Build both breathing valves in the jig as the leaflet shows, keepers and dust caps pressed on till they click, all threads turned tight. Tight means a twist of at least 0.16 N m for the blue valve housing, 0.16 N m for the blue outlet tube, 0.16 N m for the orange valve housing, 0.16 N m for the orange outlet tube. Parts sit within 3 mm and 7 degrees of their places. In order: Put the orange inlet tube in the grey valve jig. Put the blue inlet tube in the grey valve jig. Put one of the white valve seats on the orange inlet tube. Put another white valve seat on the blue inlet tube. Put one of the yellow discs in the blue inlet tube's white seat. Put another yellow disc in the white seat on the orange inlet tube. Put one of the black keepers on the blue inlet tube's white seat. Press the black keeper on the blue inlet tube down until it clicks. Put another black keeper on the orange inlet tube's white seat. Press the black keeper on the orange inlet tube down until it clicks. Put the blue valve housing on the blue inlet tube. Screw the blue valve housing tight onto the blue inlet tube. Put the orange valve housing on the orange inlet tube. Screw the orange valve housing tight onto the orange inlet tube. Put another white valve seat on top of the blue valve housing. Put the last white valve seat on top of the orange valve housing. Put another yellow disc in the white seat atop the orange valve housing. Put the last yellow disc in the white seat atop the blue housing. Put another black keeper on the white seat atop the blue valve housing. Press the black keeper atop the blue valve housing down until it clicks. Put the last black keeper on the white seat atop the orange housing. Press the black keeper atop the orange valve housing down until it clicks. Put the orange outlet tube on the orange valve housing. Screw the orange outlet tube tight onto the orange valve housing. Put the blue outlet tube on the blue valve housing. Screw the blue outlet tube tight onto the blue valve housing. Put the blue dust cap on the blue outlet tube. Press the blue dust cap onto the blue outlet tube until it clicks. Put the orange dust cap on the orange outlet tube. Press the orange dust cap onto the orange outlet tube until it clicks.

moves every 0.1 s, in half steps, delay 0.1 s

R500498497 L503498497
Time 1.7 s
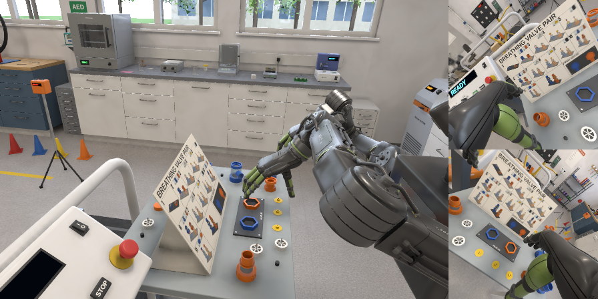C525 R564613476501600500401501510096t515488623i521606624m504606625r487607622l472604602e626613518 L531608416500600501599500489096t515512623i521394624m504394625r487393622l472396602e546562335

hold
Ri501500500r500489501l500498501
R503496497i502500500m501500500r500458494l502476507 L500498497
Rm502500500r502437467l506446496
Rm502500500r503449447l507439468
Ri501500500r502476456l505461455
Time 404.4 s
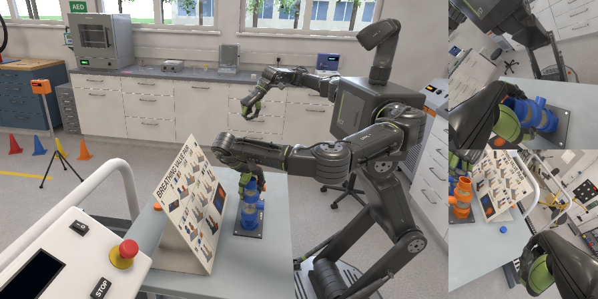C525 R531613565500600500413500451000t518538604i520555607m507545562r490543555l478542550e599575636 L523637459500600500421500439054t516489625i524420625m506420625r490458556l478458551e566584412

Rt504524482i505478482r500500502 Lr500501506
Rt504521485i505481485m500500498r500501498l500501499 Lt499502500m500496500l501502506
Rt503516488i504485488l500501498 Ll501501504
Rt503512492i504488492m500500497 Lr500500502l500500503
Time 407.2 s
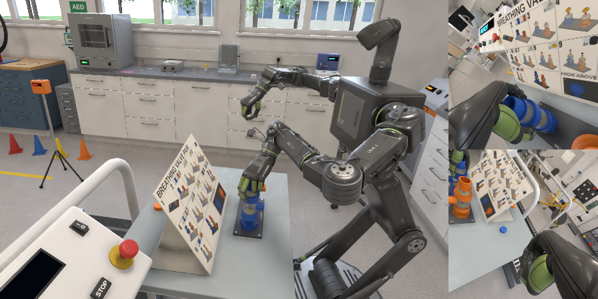C525 R531613564500600500413500451000t518542603i519552606m507544562r490543556l478542551e599575636 L523637457499600500570501572051t515485625i524419626m506419625r490459563l479461557e573595405

Rt500500499i501500500r500501498 Lt500506500i500498500r500500502l500500502
Rt499496502i500503502r499501498l500501499 Lt500501500i500501500m501500500r500500503l500500503
Ri499504502m500500502r500500501l501499501 L502500499500500497500t500489499i500505500m500505500r500500499l500499500
Rt500499500i499500500m500499505r500498504l501498503 Lt501480497i499509499m500510498r500500497l501500498e496486498
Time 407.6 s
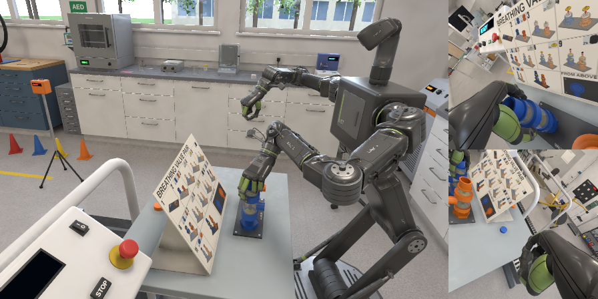C525 R531613564500600500413500451000t518540604i520554607m507545560r490544554l477543549e599575636 L523638457500600500570500571056t515489624i524418625m507418625r490460566l479461559e573595406

Rt502512492i502488492m500499506r500498505l501498504 Lt501477496i499511499m499510498
Rt504522484i505479483m500500503r500499503 L503498497500504500500t501479497r500500497l501500497e499486496
Rt504522483i505481483m500501499r500501499l500501500 L503498497500536500500i499511499m500511498r500500497e517480470
Rt503518487i504484487m500500497l500501498 L500500497502580499500l500500498
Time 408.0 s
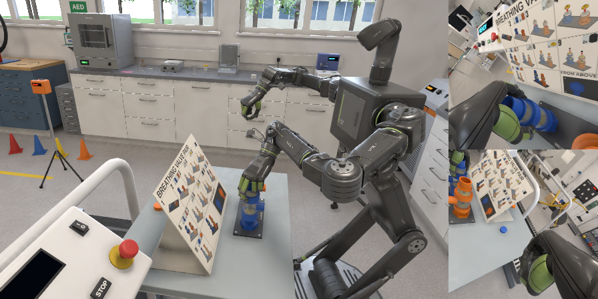C525 R531613565500600500413500451000t518541603i519551605m507544566r490542558l478541553e599575636 L523638458501600500573500568050t515485624i524420625m506419625r490460562l479461556e574591403

Rt503514491i504488491m500500497r500501498 L500500497504604499500m500510498r500500497l500500498
Rt502509494i503491494m500500497r500501498l500501498 L502500496503608500500
Rt501505497i502496497m500501497r499501498l500501498 L500500497503604500500t501479496r500499497l500499498
Rt500500499i501500500r499501498 L499500498502598499500
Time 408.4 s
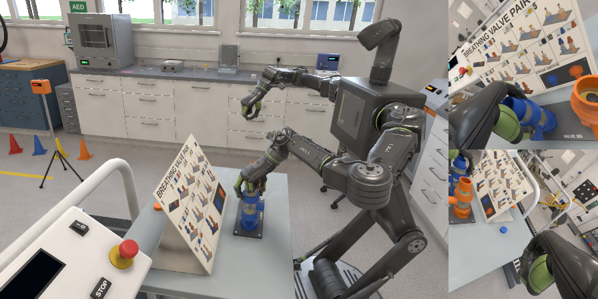C525 R531613564500600500413500451000t518542603i519552606m507545562r490543556l478542550e598575636 L523638457501600499600499500050t515485624i524420625m506420625r490460559l479461554e587588389

Rt500496502i500504502m500501498r500501498 L499500498502590499500
Rm500500502r500499501l501499501 L500500500503582500500r499499498l500499498
Rt500497501i499502501m500499505r500498503l501498503 L502500499503578500500
Rt502510493i502490493m500498506r500498505l501498504 L500500500503578500500
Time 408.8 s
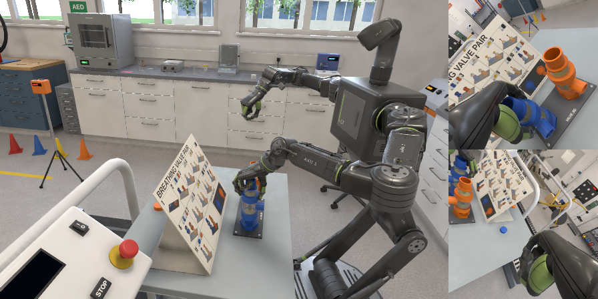C525 R531613564500600500413500451000t518538605i520555607m507545561r490543555l478542550e598575635 L522638457501600499579499439050t515485624i524420625m506420625r490458557l478459552e592585385

Rt504521485i505480485r500499503 L500500500503578500500r500498499l500499499
Rt504524482i506479482m500500501r500501500l501500500 L500500500502580499500
Rt503520486i505482486m500500497r500501497l500501498 L501500502500588500500
Rt502516489i504486489 L501500502500598500500
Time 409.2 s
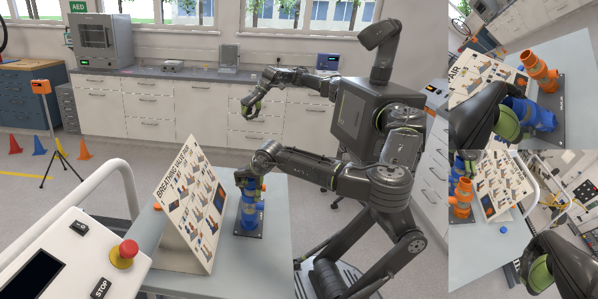C525 R531613564500600500413500451000t518542603i519552605m507544565r490542558l478541553e598575635 L522638457501600500532499405050t516485624i524420625m506420625r490457555l478458551e586587390

Rt502511492i503489492m500500497r500501498l500501498 L501500502502604499500e433506563
Rt501507495i502493495m500501497r500501498l500501498 L503500503502608499500
Rt500502498i501497498r500501498 L504498502500610500500e429488581
Rt500497501i501502501m500501497r500501498l500501498 L504498502500608500500t500481497i499509499m500508499
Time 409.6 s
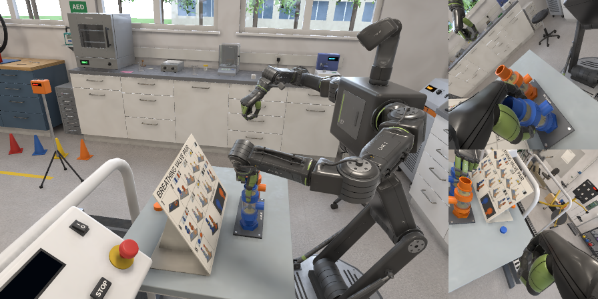C525 R531613564500600500413500451000t518542603i519552606m507545561r490544555l478542550e598575636 L522638458501600501455501411050t516485624i524420625m506420625r490457555l478458550e571588404

Rt499496502i500503502m500501501r499500500l500500501 L503498500500578500500t500491499i500504499m500504499
Rm500500504r500499502l501499503 L503498500497534500500t500501500i500499500m500499500
Rt501505497i501495497m500499506r500498504l501498504 L503498497t500503500i500498500m500498500
Rt503517488i504484488r500498504 Lt500504500i500496500m500496500
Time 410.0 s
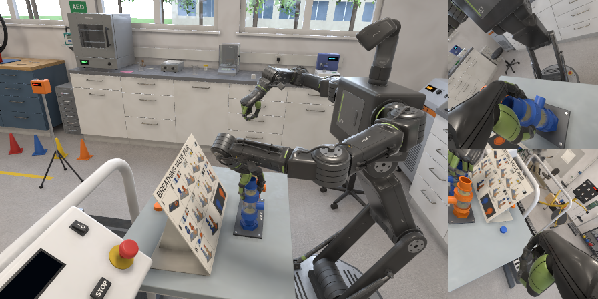C525 R531613565500600500413500451000t517538605i520554607m507545563r490543556l478542551e599575636 L522638459501600500421500439053t516487624i524419625m506419625r490457555l478458550e566587412

Rt505525480i505478480r500500501 L503498497500500500500t500507500i500494500m500493500r500501502l500501501
Rt504521485i504482485m500501498r500501498l500501498 Lt499505500i500496500m500496500r500502506l501502505
Rt503517489i504485489m500500497 Lr500502504l500502504
Rt502512492i503489492m500500497r500501498 Lr500503504l501501506
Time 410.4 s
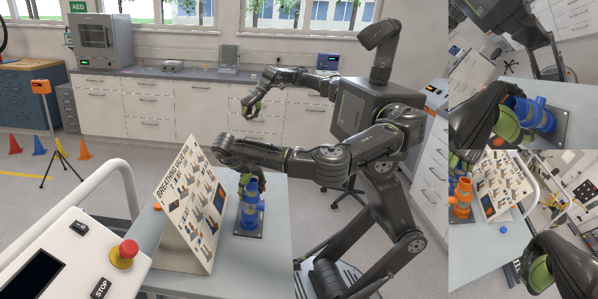C525 R531613564500600500413500451000t517542603i519552606m507545564r490543557l478541552e599575636 L523638458501600500421500439065t515493624i524414625m506413625r490458559l478460553e566587413

Rt502507495i502492495m500501497r500501498l500501498 Lr500502504
Rt501503498i501497498m500501497r500501498 Ll501501504
Rt501498500i501501500r500501498l500501498 L502498499500468500500t500499500l500500502e515500477
Rt500496501i500503501m499500500r499500499l501500500 L500498497498422501500r500500502
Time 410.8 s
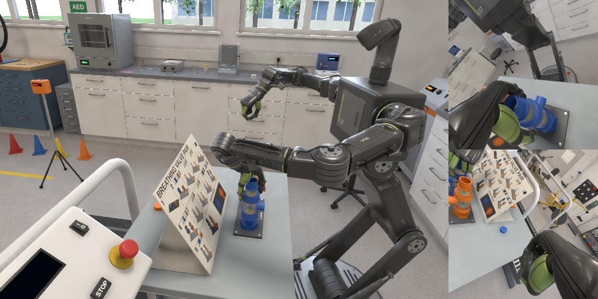C525 R531613564500600500413500451000t517541603i520552606m507546560r490544554l478542549e599575636 L523638459501600500423500437065t515493624i524414625m506413625r490461564l479461559e567587411

Rm499499503r500499502l501499503 L502498493500398503500l500500501e558500419
Rt500499501i500501501m500499505r500498504l501498504 L502498493501392502500
Rt502512493i502489493m500499506r500498505l501498504 L502498496501392502500r500499501
Rt504522485i505480485m500500503r500499502 L503498497498394501500
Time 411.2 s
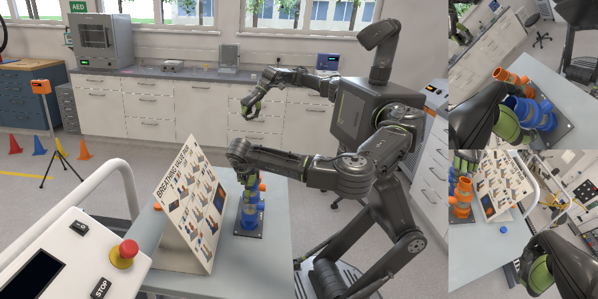C525 R531613564500600500413500451000t517539604i520554607m506544564r490542557l478541552e599575636 L522638458501600499486499401064t515493624i524414625m506413625r490461565l478461560e581587394

Rt504523482i505479482m500501500r500501500l500501500 L503498497501402502500e558484450
Rt504519487i505483487m500500497r500501497l500501498 L502496499501414502500
Rt503514490i504487490m500500497 L502498499501420502500
Rt502510493i503490493m500500497r500501498l500501498 L504500499500422500500e518500488
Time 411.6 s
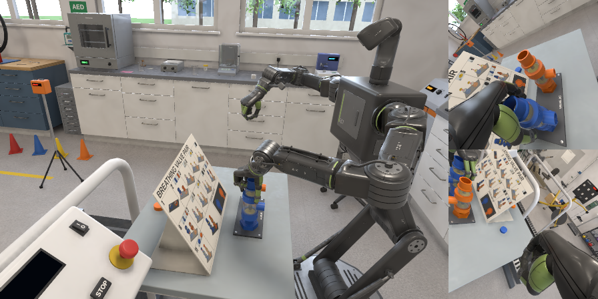C525 R531613564500600500413500451000t518542604i519552606m506545564r490543557l478541552e599575636 L522638457501600499553499416064t515493624i524414625m506413625r490460566l478461560e590583386

Rt501505496i502495496m500501497r500501498l500501498 L504498499500422500500e512524496
Rt500501499i501499499r500501498 L503498500498422501500e501542507
Rt500496501i500504502m500501497r499501498l500501498 L502498499498414501500
Rm500500501r499500500l500500501 L502498499498408501500
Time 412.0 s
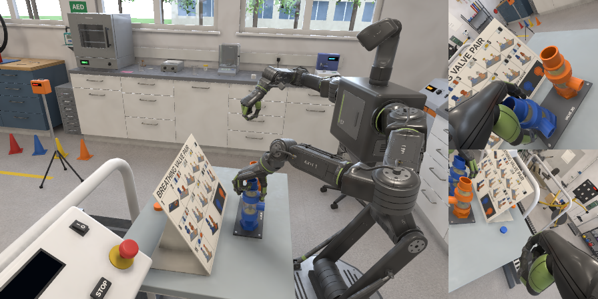C525 R531613564500600500413500451000t518541603i521552606m506545561r490544555l478542550e598575636 L523638457501600500591499460064t515493624i524414625m506413625r490460566l478461560e591589387

Rt500498501i499501501m500499504r500499503l501499503 L502498499498400501500
Rt502511493i502489492m500498506r500498504l501498504 L503498500498394501500t500498500i500503500m500502500e436522560
Rt504522485i505480484m500499504 L503498500497392500500t500496500i500502500
Rt504523483i506480483m500500501r499500500l501500500 L503498500497392500500t500499500m500501500e431520580
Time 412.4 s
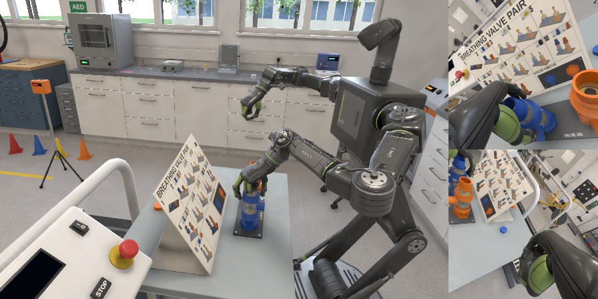C525 R531613564500600500413500451000t518541603i519552605m506544565r490542558l478541552e598575635 L523638457500600501594499534062t515492624i524415625m506414625r490460566l478461560e579595398

Rt503518487i505484487m500500497r500501498l500501498 L504498499496424501500t500495500i500503500m500503500
Rt502514491i504487491 L504496499496468501500t500499500i500501500m500501500e477500529
Rt502509494i503490494m500500497r500501498l500501498 L503498497499492498500m500501500
Rt501505497i502495497m500501497r500501498l500501498 Lt500501500
